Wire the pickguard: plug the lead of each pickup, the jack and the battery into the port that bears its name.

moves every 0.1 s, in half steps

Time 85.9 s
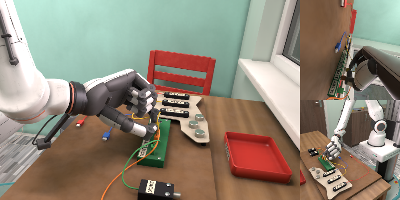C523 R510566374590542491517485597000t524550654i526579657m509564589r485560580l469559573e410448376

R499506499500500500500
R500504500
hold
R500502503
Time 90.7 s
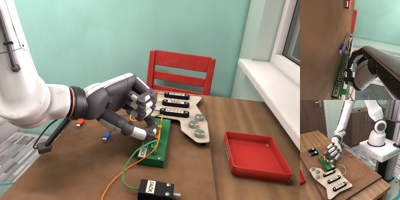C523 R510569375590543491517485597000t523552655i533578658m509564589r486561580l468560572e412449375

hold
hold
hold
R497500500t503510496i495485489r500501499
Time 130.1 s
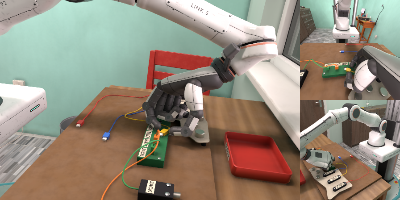C523 R513575380474589463418500557010t524544655i525589657m508562605r486557594l470555584e460490395

R499504499
R497498500i499501500
hold
R499498499
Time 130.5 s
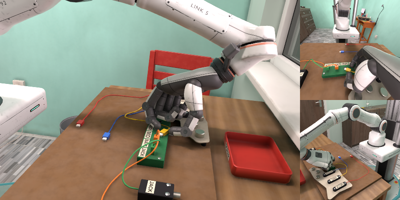C523 R513575381475589463418500557010t524544655i525589656m508562605r486557594l470555584e460490395

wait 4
R499498499
Ri499499501
Ri500499500
hold
hold
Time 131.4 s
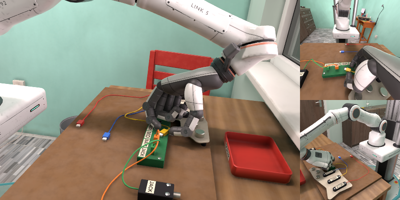C523 R513574380475589463418500557010t524544655i525590657m508562605r486557594l470555584e460490395

Rt500501500i500498500
Rt500505500i500495500
hold
Ri500495500
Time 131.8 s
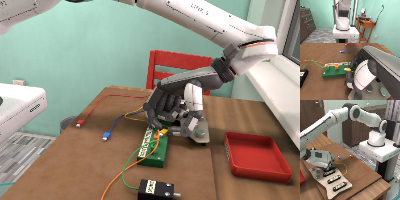C523 R513575380475589463418500557006t524547655i525587657m508561605r486557594l470555584e460490395

Rt500502500i500495500
Rt500502500i500498500
Rt500503500i500500499
Rt500504500
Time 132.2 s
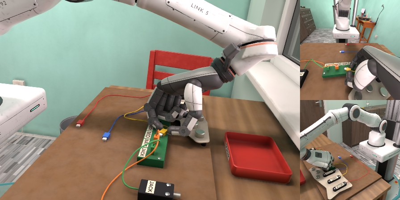C523 R513575380475589463418501557001t524550655i525584657m509561605r486557594l470555584e460490395

R497498500
Rt500504500
Rt500500499i500498499r500500499
Rt501502498i501495498m500500496r500500496l500501497
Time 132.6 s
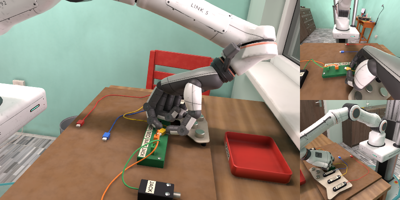C523 R513574380475589463418501557000t524553655i525585656m508562605r486557594l470555584e460490395

Rt501502498l501500496
Rt501504498i501495498m500500495r500500496l501501496
Rm500500495r500500496l501501496
Rr500500496
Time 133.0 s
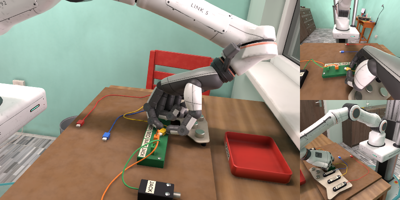C523 R513574380475589463418500557000t525553654i526583656m509562599r486557589l470557580e460490395

Rt500505498m500500496r500501496l500501497
Ri500495498m500500496r500501496l500501497
Rm500500496r500501496l500501497
Rt501505498i501495498m500500496r499501496l500501497
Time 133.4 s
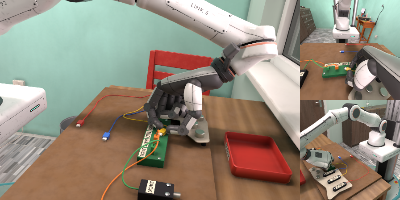C523 R513574380475589463418500557000t524553654i526583656m509562594r486558584l470558576e460490395

Rm500501496l500501497
Rt501506498r499502498
Ri501494498m500502498r500502498
hold
Rr500502499
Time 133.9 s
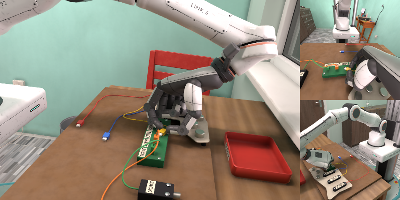C523 R513574380475589463418500557000t524553654i526583656m509563590r486560580l469559573e460490395

hold
R499498499503500500500
R497494497511504494500
R497488497523510489500
R494484497528514486500t501507497i501493497
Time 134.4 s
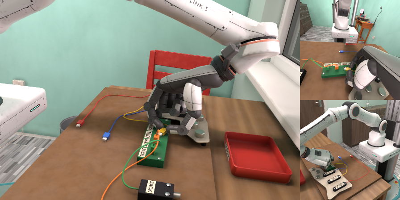C523 R513574381477593471420499560000t524553654i526583656m509564589r486561580l469559573e458487392

R493484496530514485500t501508496i501492496
R493486496530514485500
R492486497528514483500t501509496
R490488496527514482500
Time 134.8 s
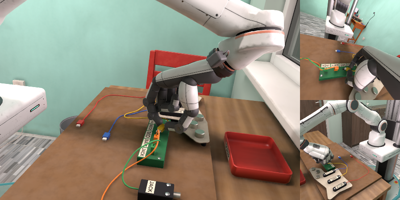C523 R513571381487599494426494567000t524553654i526583656m509564589r486561580l469559573e452478385

R490488496526516481500
R490490496526516478500
R490490496524516479500
R489490494524518479500
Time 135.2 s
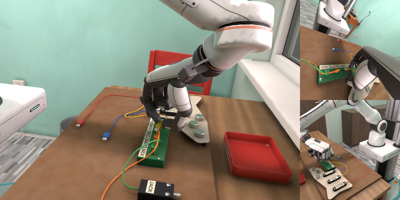C523 R512569381503599513433492574000t524553654i526583656m509564589r486561580l469559573e444469380

R487490496523518478500
R487490496520518478500
R489492497519518476500
R489492497517518475500
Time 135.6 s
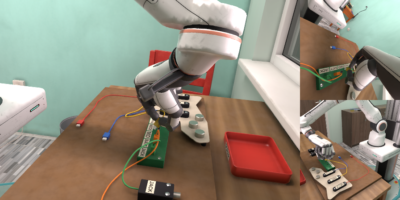C523 R511567381524593527443491581000t524553654i526583656m509564589r486561580l469559573e434461376

R487492496516520476500
R487494496516520476500
R489496497516520476500
R489496497513522476500
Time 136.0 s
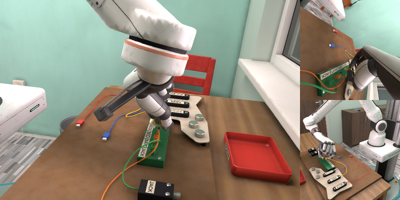C523 R510565380542585532453491588000t524553654i526583656m509564589r486561580l469559573e425455374

R489496497512522475500
R490496498509522475500
R490496498509524475500
R490498498507524476500
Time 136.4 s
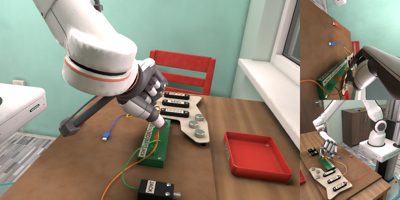C523 R510564378566570528469491595000t524553654i526583656m509564589r486561580l469559573e416451374

R490500498507524476500
R492500497505526476500
R492500497503526477500
R493502498503526477500
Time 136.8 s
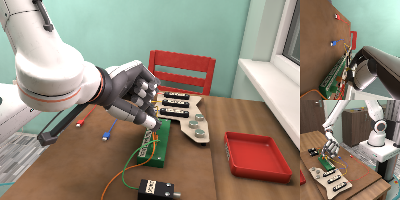C523 R509564377581556515487492599000t524553654i526583656m509564589r486561580l469559573e410448376

R496504499502528479500
R497506500499530479500
R499506499497528480500
R500508497499524484500
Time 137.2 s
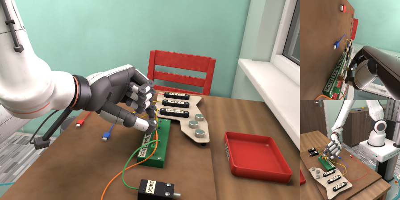C523 R509564375590543496507492599000t524553654i526583656m509564589r486561580l469559573e408446377

R503510497499518490500
R501506499497510494500
hold
hold
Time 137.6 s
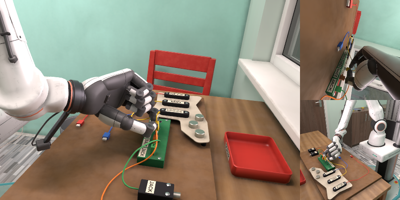C523 R509566374592538488516493598000t524553654i526583656m509564589r486561580l469559573e409447377

hold
R500502500
R500506497
R500508497
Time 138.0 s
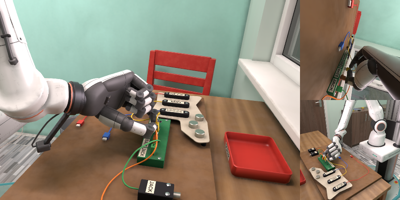C523 R509566374592538488516493599000t524553654i526583656m509564589r486561580l469559573e409447377

R499508499
hold
R500502500
R500502500t501506497i501494497m500500499
